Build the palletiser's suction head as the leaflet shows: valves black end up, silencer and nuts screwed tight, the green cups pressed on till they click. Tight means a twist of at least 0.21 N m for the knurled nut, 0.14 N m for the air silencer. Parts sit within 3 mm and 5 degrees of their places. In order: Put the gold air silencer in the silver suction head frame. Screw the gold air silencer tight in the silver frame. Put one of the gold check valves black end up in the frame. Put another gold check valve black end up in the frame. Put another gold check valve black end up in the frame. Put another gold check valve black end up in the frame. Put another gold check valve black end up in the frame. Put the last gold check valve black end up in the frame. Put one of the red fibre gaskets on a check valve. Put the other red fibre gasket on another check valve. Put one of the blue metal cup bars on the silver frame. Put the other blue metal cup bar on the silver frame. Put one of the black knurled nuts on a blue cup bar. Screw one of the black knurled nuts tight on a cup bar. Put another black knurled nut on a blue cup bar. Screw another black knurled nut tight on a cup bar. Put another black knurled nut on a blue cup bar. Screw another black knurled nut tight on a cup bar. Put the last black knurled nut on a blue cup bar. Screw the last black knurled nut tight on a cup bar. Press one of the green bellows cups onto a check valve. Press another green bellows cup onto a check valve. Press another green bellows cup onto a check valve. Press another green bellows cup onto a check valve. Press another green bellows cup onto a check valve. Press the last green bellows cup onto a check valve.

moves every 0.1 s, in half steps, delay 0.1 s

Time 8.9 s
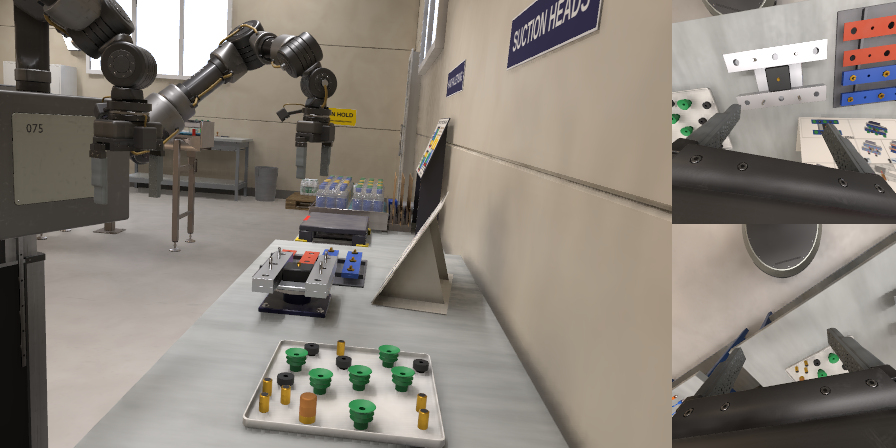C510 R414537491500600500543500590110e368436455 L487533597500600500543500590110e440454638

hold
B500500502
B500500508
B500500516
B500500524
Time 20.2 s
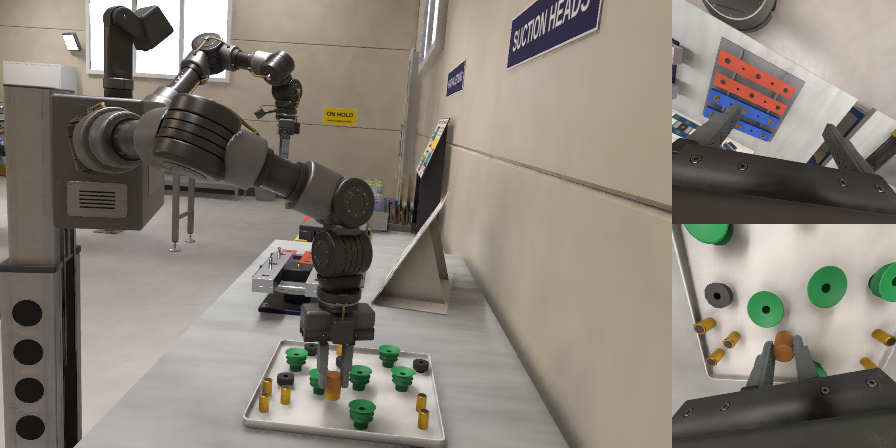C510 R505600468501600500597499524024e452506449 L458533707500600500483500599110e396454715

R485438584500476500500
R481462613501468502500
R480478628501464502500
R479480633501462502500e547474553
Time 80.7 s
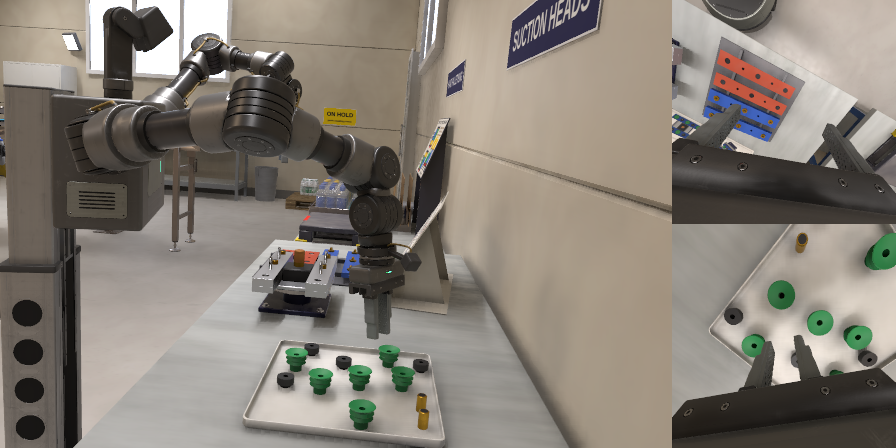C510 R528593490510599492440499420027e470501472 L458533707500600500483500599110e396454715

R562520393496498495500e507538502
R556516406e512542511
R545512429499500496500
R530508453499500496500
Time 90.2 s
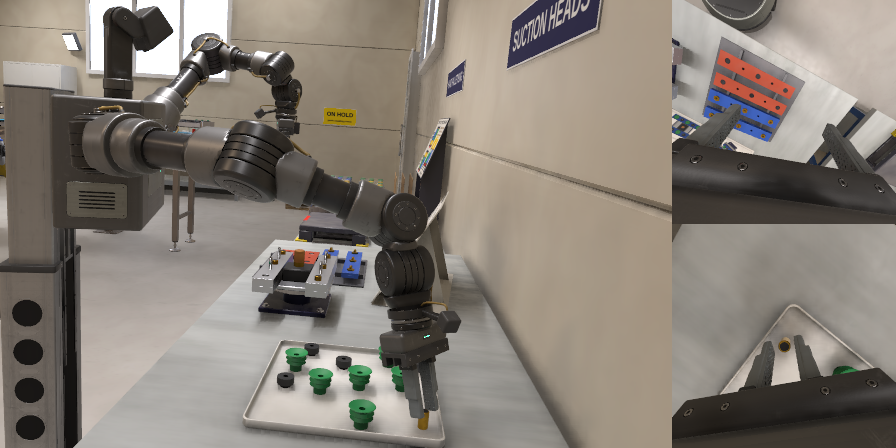C510 R541606454521596479431499428021e470516468 L458533707500600500483500599110e396454715

hold
hold
hold
R498498501
R496482506
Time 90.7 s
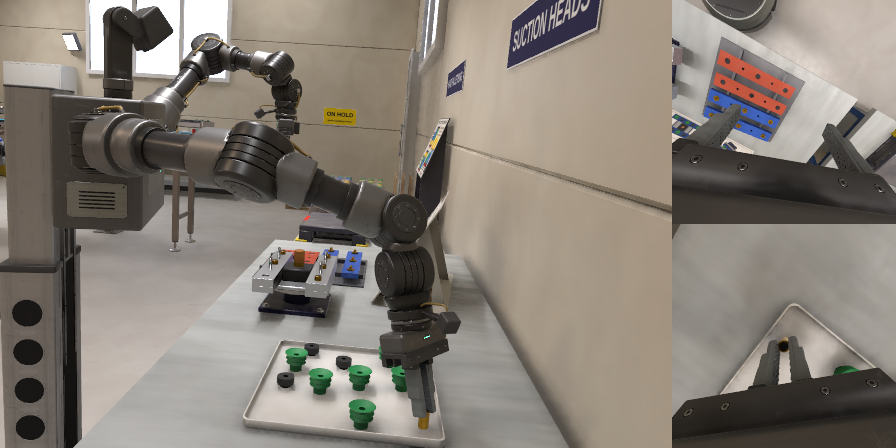C510 R541606454521596479431499428014e470516468 L458533707500600500483500599110e396454715

R489466517
R468460547
R445466579
R434470602500502500500e476466475
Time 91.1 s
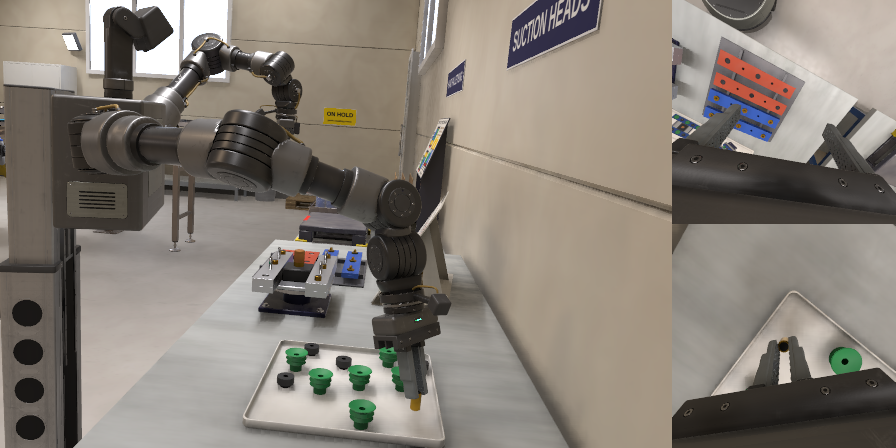C510 R534599463521595479431499428014e465510463 L458533707500600500483500599110e396454715

R431474610e488470489
R428476613501502502500e499476503
R428476613e507478513
R428476613501502502500e516466528
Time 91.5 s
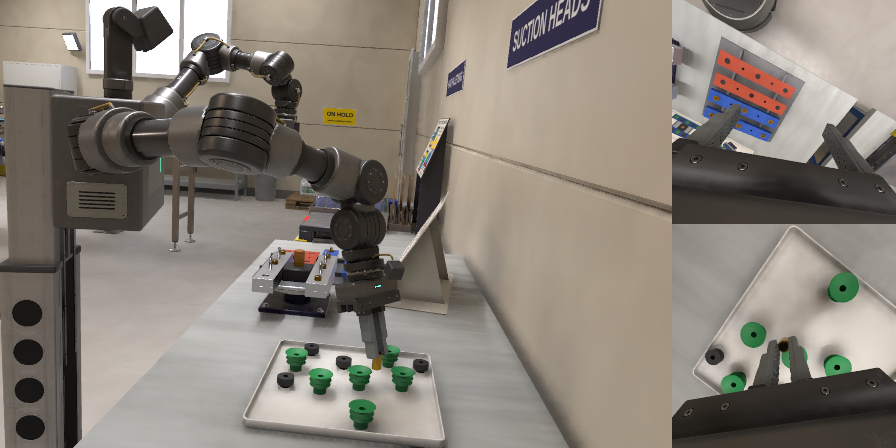C510 R520594486521595479430500429014e464505462 L458533707500600500483500599110e396454714

R427476611e524454544
R426476613501502502500e531442563
R426476613501504502500e534438579
R426474613e536442589
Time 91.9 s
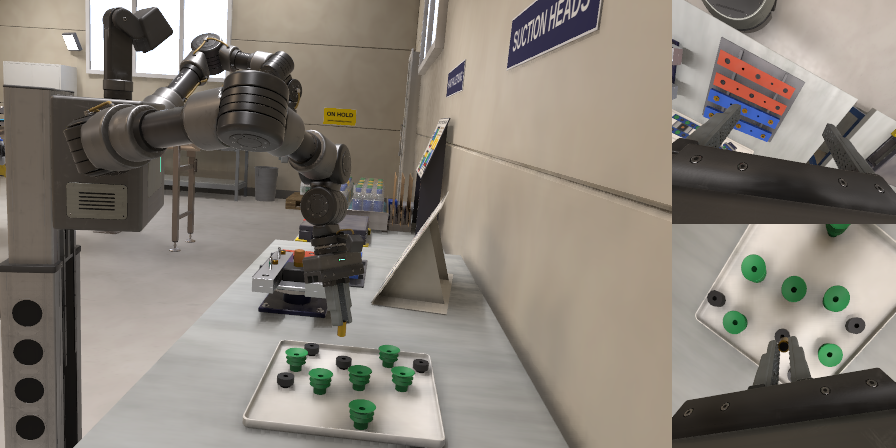C510 R504589509522595479429501430014e470494474 L458533707500600500483500599110e396454714

R425476612e534448602
R426476613501502502500e529444617
R426476613e523448625
R426476613501502502500e517458626
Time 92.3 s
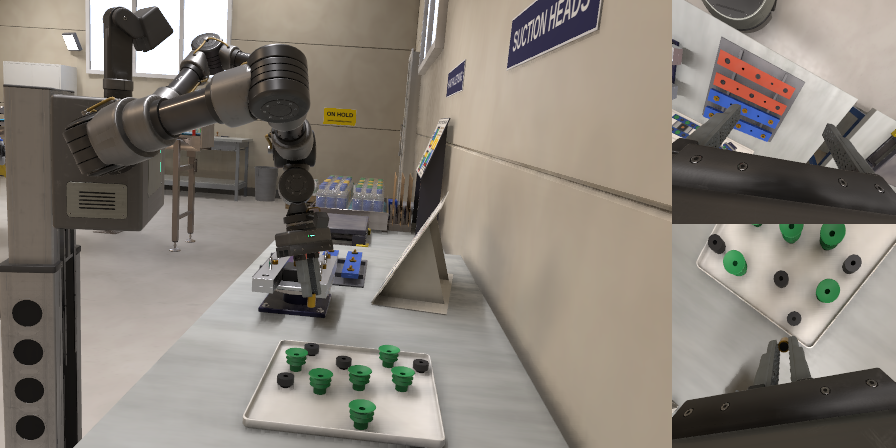C510 R489583531521595478428500431014e476483497 L458533707500600500483500599110e396454714

R426476613501502502500e506454636
R426478613e492450645
R427482611501502502500e484460639
R431488605
